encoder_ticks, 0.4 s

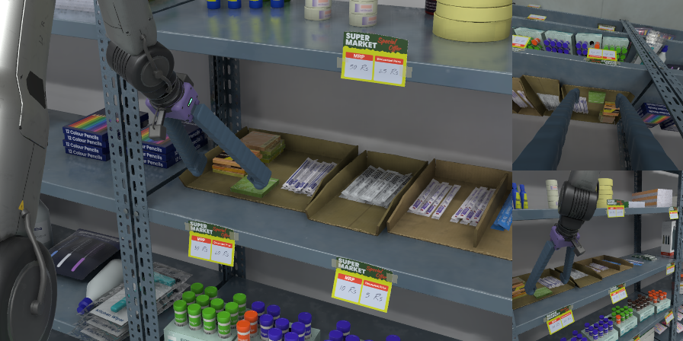R joints 27 31 123 40 -18 -25, 730 -440 1013, 48 -45 -75, 69 72 0, 126. Torso joints 204. Camera -687 -117 1655, 88 -24 -41, -27 -96 -2
2352,2401,3443,2497,1849,1762,126,204

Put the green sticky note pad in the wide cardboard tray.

2326,2330,3522,2550,1839,1730,150,204
